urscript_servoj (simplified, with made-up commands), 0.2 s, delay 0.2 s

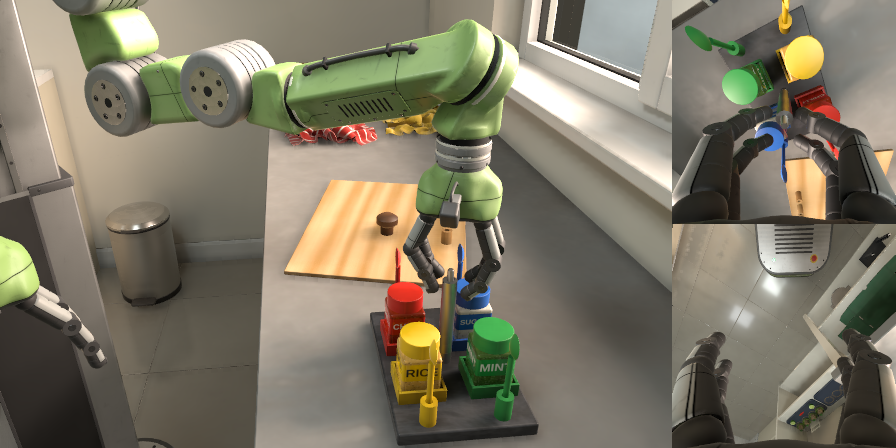R joints -23 -42 93 67 75 -165 8, 383 -67 137, 0 0 -100, 0 100 0, 126, tips 18 -74 147, 18 74 147, -18 74 147, -18 -74 147. L joints 22 9 79 16 48 -132 55, 544 387 132, 0 0 -100, -87 -49 0, 25, tips 18 20 147, 18 -21 147, -18 -20 146, -18 20 147. Torso joints 743. Base. Camera 900 -95 508, -68 57 -46, 65 76 -2
right: servoj([-0.4068, -0.7271, 1.6197, 1.1737, 1.3117, -2.8795, 0.1476])
right: rq_move(0)
right: set_thumb([0.018, -0.074, 0.147])
right: set_index([0.018, 0.074, 0.147])
right: set_middle([-0.018, 0.074, 0.147])
right: set_ring([-0.018, -0.074, 0.147])
left: servoj([0.3898, 0.1508, 1.3864, 0.2863, 0.8415, -2.2955, 0.9639])
left: rq_move(204)
left: set_thumb([0.018, 0.020, 0.147])
left: set_index([0.018, -0.021, 0.147])
left: set_middle([-0.018, -0.020, 0.146])
left: set_ring([-0.018, 0.020, 0.147])
set_torso([0.743])
set_base([0.000, 0.000, 0.0000])

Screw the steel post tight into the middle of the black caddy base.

right: servoj([-0.4067, -0.7267, 1.6175, 1.1745, 1.3091, -2.8769, 0.1451])
left: servoj([0.3707, 0.0734, 1.4502, 0.3090, 0.8481, -2.3118, 1.8741])
left: rq_move(223)
left: set_thumb([0.018, 0.015, 0.147])
left: set_index([0.018, -0.015, 0.146])
left: set_middle([-0.018, -0.016, 0.146])
left: set_ring([-0.018, 0.015, 0.147])
set_base([0.000, 0.000, -0.0002])
